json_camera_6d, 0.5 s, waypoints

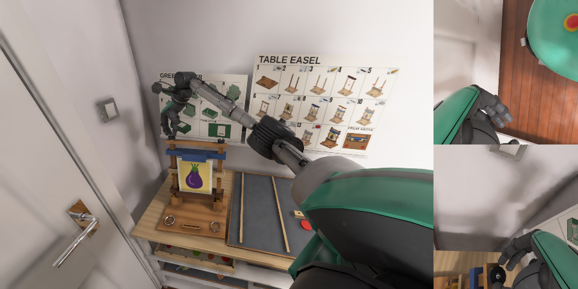R -188 -50 601, 3 94 33, -78 -19 60, 24, tips 16 29 124, 23 69 125, 6 68 125, -10 40 65, -21 39 59. L -301 980 253, 26 95 -16, 51 -28 -81, 25, tips 15 -27 124, 21 -67 126, 4 -66 125, -12 -68 122, -27 -70 109. Base. Head -36 31. Camera 1451, 1 -85 -53
{"right": {"position": [-0.188, -0.050, 0.601], "rotation": [-0.626, 0.275, -0.730, -0.780, -0.190, 0.597], "gripper": 0.024, "thumb": [0.016, 0.029, 0.124], "index": [0.023, 0.069, 0.125], "middle": [0.006, 0.068, 0.125], "ring": [-0.010, 0.040, 0.065], "little": [-0.021, 0.039, 0.059]}, "left": {"position": [-0.301, 0.980, 0.253], "rotation": [0.819, -0.124, 0.561, 0.514, -0.277, -0.812], "gripper": 0.025, "thumb": [0.015, -0.027, 0.124], "index": [0.021, -0.067, 0.126], "middle": [0.004, -0.066, 0.125], "ring": [-0.012, -0.068, 0.122], "little": [-0.027, -0.070, 0.109]}, "base": [0.000, 0.000, 0.000], "head": [-0.627, 0.542]}

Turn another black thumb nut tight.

{"right": {"position": [-0.189, -0.038, 0.606], "rotation": [-0.625, 0.274, -0.731, -0.780, -0.189, 0.596], "gripper": 0.030, "thumb": [0.015, 0.024, 0.124], "index": [0.024, 0.069, 0.125], "middle": [0.006, 0.070, 0.125], "ring": [-0.010, 0.040, 0.066], "little": [-0.021, 0.039, 0.059]}, "left": {"position": [-0.301, 0.980, 0.253], "rotation": [0.819, -0.124, 0.561, 0.514, -0.277, -0.812], "gripper": 0.025, "thumb": [0.015, -0.026, 0.124], "index": [0.021, -0.067, 0.125], "middle": [0.004, -0.066, 0.125], "ring": [-0.012, -0.068, 0.122], "little": [-0.027, -0.070, 0.109]}, "base": [0.000, 0.000, 0.000], "head": [-0.625, 0.542]}
